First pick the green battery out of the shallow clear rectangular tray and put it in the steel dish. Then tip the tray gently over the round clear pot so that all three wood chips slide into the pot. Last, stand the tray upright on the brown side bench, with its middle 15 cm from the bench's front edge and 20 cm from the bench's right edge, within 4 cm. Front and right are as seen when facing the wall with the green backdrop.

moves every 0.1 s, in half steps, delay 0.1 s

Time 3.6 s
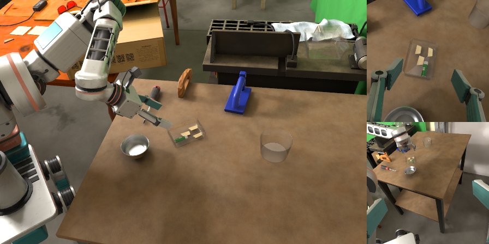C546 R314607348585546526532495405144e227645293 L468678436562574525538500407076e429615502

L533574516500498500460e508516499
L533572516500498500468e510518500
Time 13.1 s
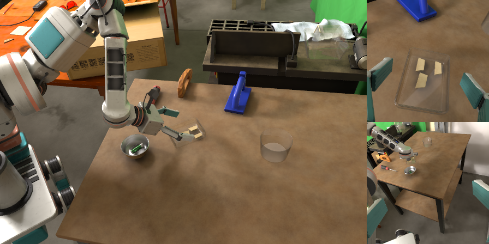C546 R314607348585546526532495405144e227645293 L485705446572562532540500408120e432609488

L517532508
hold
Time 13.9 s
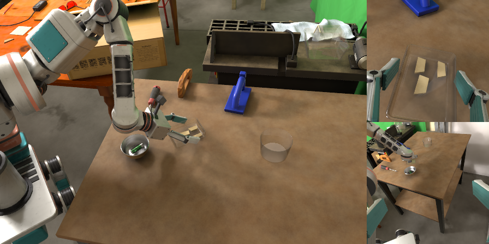C546 R314607348585546526532495405144e227645293 L488710448572562532540500408089e434611487

hold
L500498500
L500492500
L500482500
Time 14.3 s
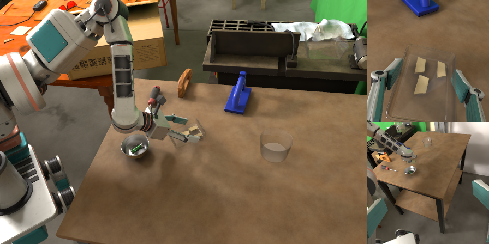C546 R314607348585546526532495405144e227645293 L488710448572562532540500408089e434611487

L500466500
L500450500
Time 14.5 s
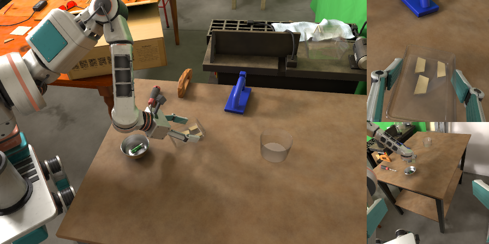C546 R314607348585546526532495405144e227645293 L488708448572561531540500408089e433609487

L500436500
L500430500
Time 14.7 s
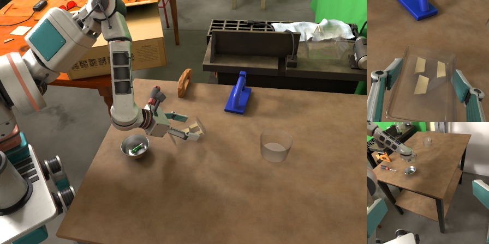C546 R314607348585546526532495405144e227645293 L488704447572562531540500408089e430606489

L500446500500500500500
L499468502
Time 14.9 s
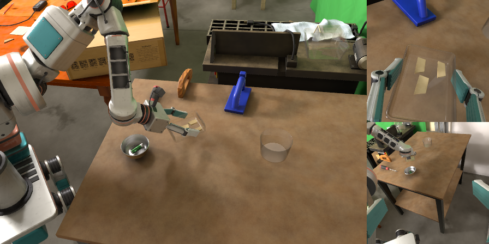C546 R314607348585546526532495405144e227645293 L488700447572562531540500408089e429605490

L499488502
hold
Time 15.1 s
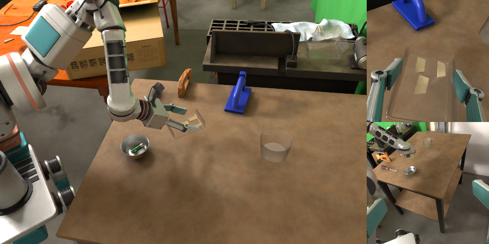C546 R314607348585546526532495405144e227645293 L488696448572562531540500408089e427602491

hold
hold
L525476494502508501500
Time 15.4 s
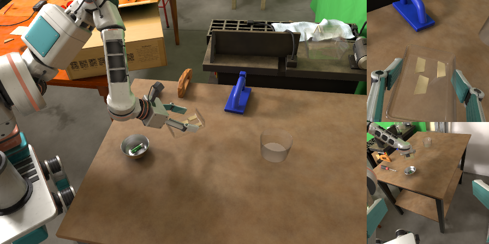C546 R314607348585546526532495405144e227645293 L488696448572562531540500408089e427602491

L551454490505514504500
L579438483508520506500e479484517
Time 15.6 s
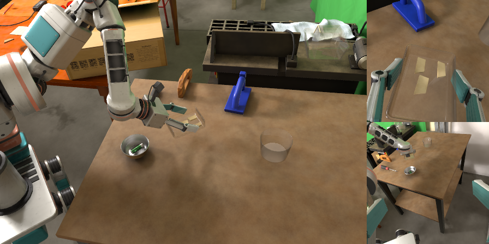C546 R314607348585546526532495405144e227645293 L488696447572562531539500408089e427602491

L596436481508524506500e486490512
L610448477508526506500
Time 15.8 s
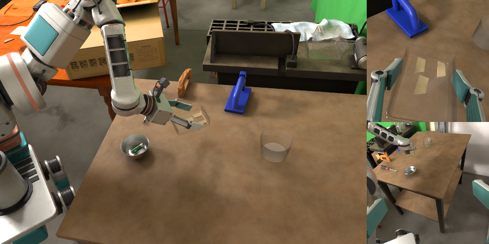C546 R314607348585546526532495405144e227645293 L494691446573562528534503406089e425601493

L617460475508526506500
L622476474508526506500
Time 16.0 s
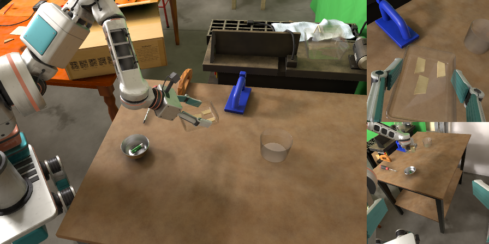C546 R314607348585546526532495405144e227645293 L502686445573563525528506404089e424600493

L625488474509526507500
L628498473509528507500
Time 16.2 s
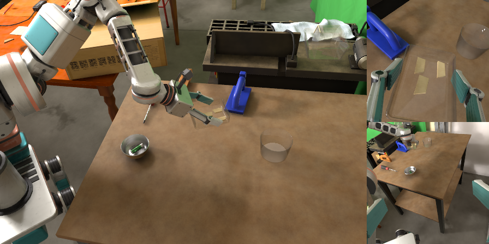C546 R314607348585546526532495405144e227645293 L514683442573565521519509402089e427604492

L627504475508528506500
L620508477506526505500
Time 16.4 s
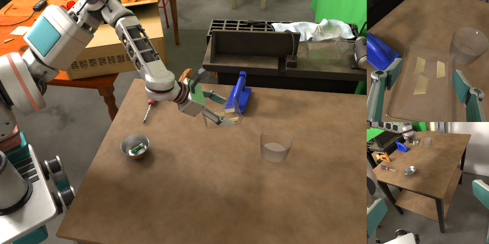C546 R314607348585546526532495405144e227645293 L522683441573566518514512402089e429606491

L611510478506524505500
L596510481508520503500
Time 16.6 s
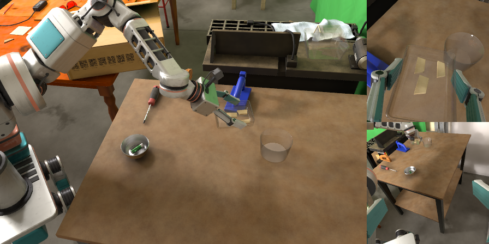C546 R314607348585546526532495405144e227645293 L534684438573567513505515401089e434612487

L578508485506518502500
L549506490
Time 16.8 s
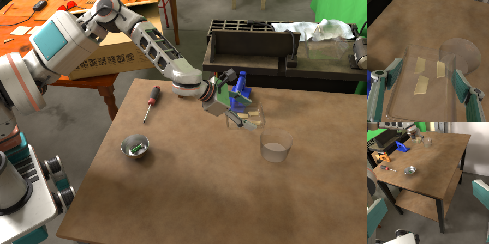C546 R314607348585546526532495405144e227645293 L542684437572568511499517401089e437615484

hold
L508502499
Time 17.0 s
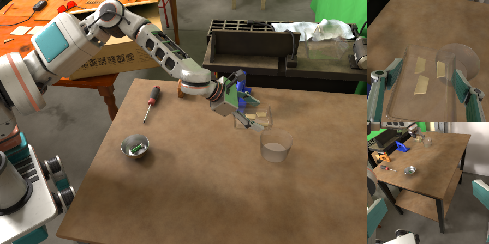C546 R314607348585546526532495405144e227645293 L546685436572568509496518402089e437616483

hold
hold
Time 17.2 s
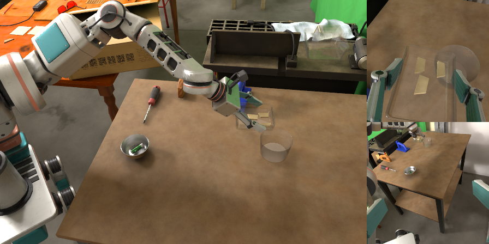C546 R314607348585546526532495405144e227645293 L547685436573568509495518402089e438617483

hold
L504496501509508507500
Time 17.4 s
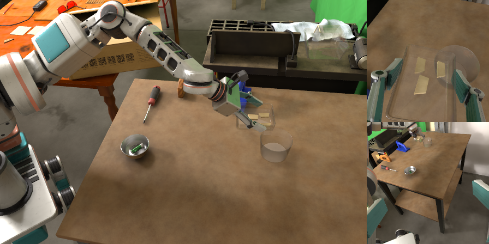C546 R314607348585546526532495405144e227645293 L547685436573568509495518402089e438617483

L509492502520514513500
L514486501529522518500
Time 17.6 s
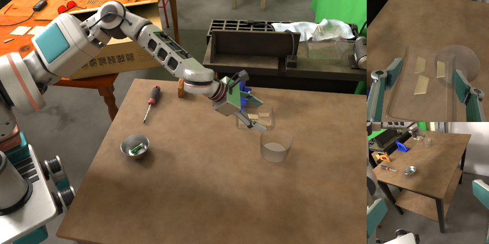C546 R314607348585546526532495405144e227645293 L547684436571570509491522403089e438616482

L517486501535528517500
L518486499535532517500
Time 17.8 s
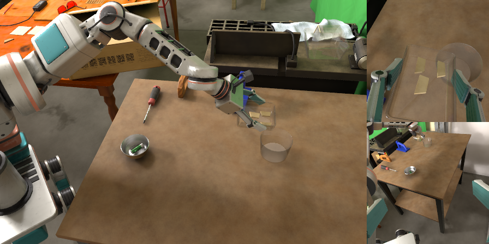C546 R314607348585546526532495405144e227645293 L549683436568573511483530406089e439615478

L521488499536534516500
L521488499536534516500
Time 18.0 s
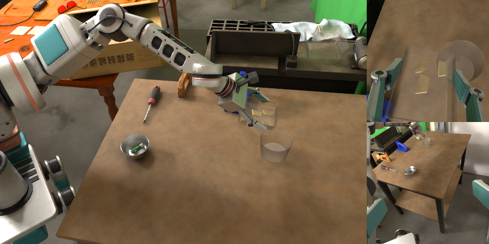C546 R314607348585546526532495405144e227645293 L550683436566574512476536410089e439615476

L522488497537536514500
L522488497537536511500
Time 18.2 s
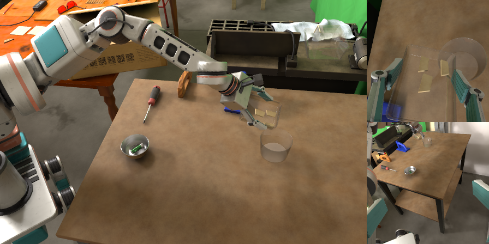C546 R314607348585546526532495405144e227645293 L552682436563576514463545419089e440616471

L522488494535536510500
L522492492537536508500
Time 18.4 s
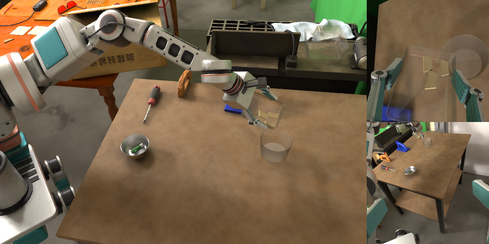C546 R314607348585546526532495405144e227645293 L553681436563577515456550425089e440616469

L522494492537536508500
L521498489538538507500
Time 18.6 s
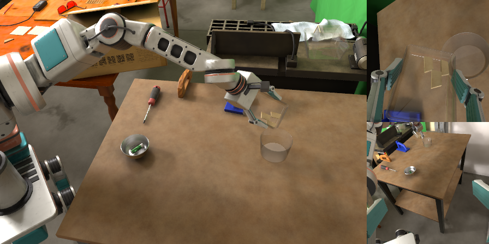C546 R314607348585546526532495405144e227645293 L555680436562577516448556435089e441617466

L520500488539536505500
L518502486539536505500
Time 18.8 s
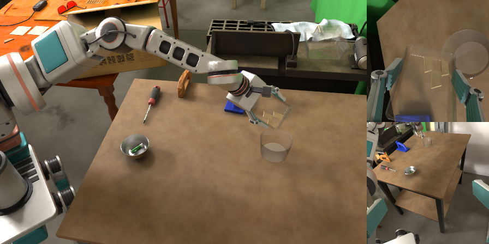C546 R314607348585546526532495405144e227645293 L557680435562576518441561447089e442618462

L516502482539534502500
L515504481540534501500
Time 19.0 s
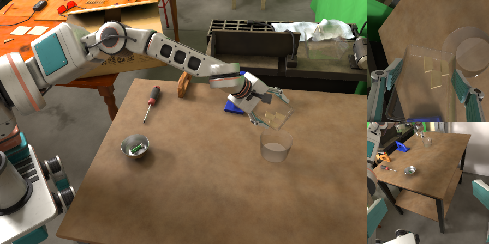C546 R314607348585546526532495405144e227645293 L559680433563575520434566463089e442620457

L512506479541532499500
L510506477542532498500
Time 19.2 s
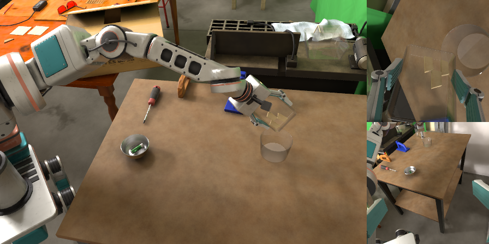C546 R314607348585546526532495405144e227645293 L559681432565573522432568474089e442621456

L509506476542530498500
L507506475544528496500
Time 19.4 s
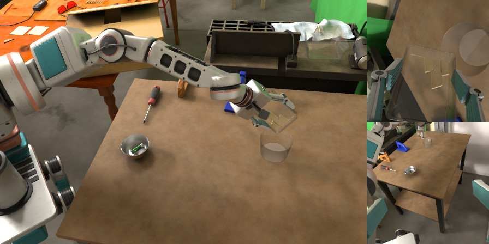C546 R314607348585546526532495405144e227645293 L560681430567570525430571488089e442621452

L504508475544524496500
L500508474543520493500
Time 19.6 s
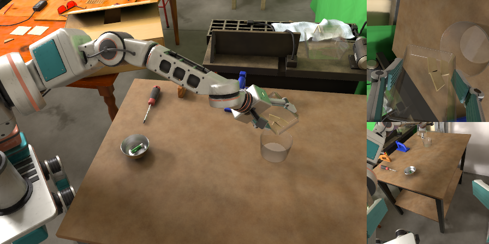C546 R314607348585546526532495405144e227645293 L561682428570565528431572505089e442622448

L497508475542516492500
L494508478540514488500
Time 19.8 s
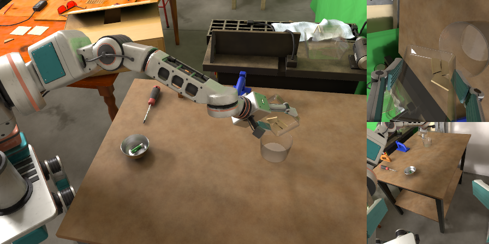C546 R314607348585546526532495405144e227645293 L561682426572562531432572515089e442622446

L493506479538510487500e495510461
L492508481537508486500e496514466
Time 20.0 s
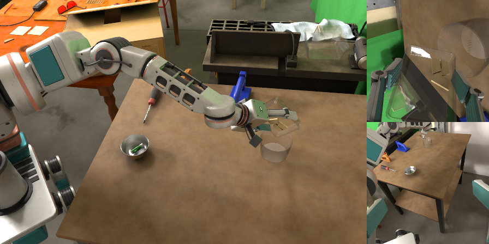C546 R314607348585546526532495405144e227645293 L560683424576554536436572528089e441622440

L492510481535504484500e496522463
L492510478535504484500e498528460
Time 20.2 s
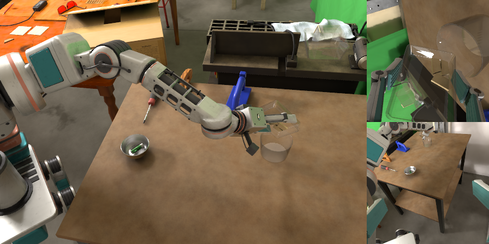C546 R314607348585546526532495405144e227645293 L560684423578549539438571534089e441623439

L492510478535502484500e498536458
L492508481535500484500e497540459
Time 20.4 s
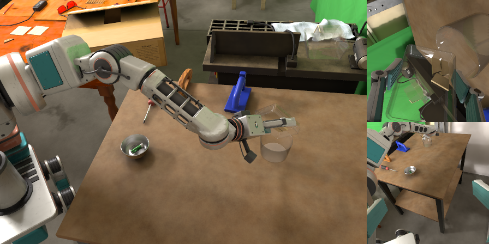C546 R314607348585546526532495405144e227645293 L559685421581540544443570543089e440626434

L492506481535500484500e501546457
L492504481536498483500e497552459
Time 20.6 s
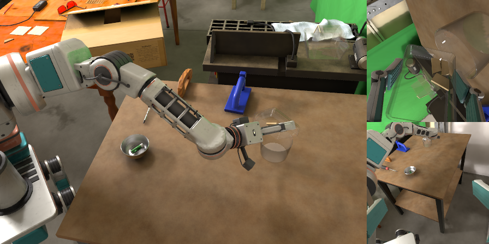C546 R314607348585546526532495405144e227645293 L559685420582534546445568548089e440628432

L492502481535498484500e498556458
L492502481532496485500e495558461
